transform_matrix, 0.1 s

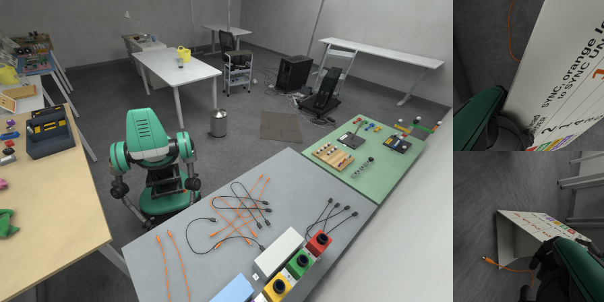R 459 -69 177, 60 6 -80, -23 97 -10, 15, tips 17 26 107, 17 68 108, 6 44 74, -10 41 65, -22 39 59. L 555 212 219, -31 68 -66, -78 21 58, 0, tips 7 -36 123, 21 -48 124, 5 -49 123, -13 -48 121, -27 -47 108. Base. Camera 1195 164 1748, -70 24 -68, 30 95 2
right matrix: -0.765 -0.234 0.600 0.459 -0.249 0.967 0.060 -0.069 -0.595 -0.103 -0.797 0.177; gripper: 0.015; thumb: 0.017 0.026 0.107; index: 0.017 0.068 0.108; middle: 0.006 0.044 0.074; ring: -0.010 0.041 0.065; little: -0.022 0.039 0.059
left matrix: -0.537 -0.785 -0.310 0.555 -0.699 0.208 0.684 0.212 -0.472 0.584 -0.660 0.219; gripper: 0.000; thumb: 0.007 -0.036 0.123; index: 0.021 -0.048 0.124; middle: 0.005 -0.049 0.123; ring: -0.013 -0.048 0.121; little: -0.027 -0.047 0.108
base: 0.000 0.000 0.000

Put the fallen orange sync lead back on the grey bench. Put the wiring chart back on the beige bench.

right matrix: -0.764 -0.234 0.601 0.459 -0.249 0.967 0.060 -0.069 -0.595 -0.103 -0.797 0.177; thumb: 0.016 0.026 0.107; index: 0.017 0.067 0.108; little: -0.021 0.039 0.059
left matrix: -0.533 -0.790 -0.304 0.554 -0.707 0.218 0.672 0.216 -0.464 0.573 -0.675 0.223; thumb: 0.014 -0.068 0.107; index: 0.019 -0.030 0.114; middle: 0.005 -0.043 0.120; ring: -0.011 -0.041 0.118; little: -0.028 -0.047 0.108
